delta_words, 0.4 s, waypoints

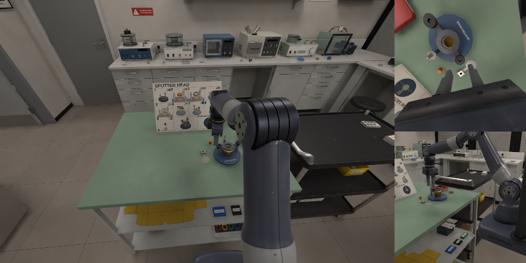R 92 528 556, 1 100 0, -11 0 -99, 39. Base. Head 3 40. Camera 649, 0 65 76, 100 0 0

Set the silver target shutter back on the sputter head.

R left 22 away 9 ccw 41 B500500500
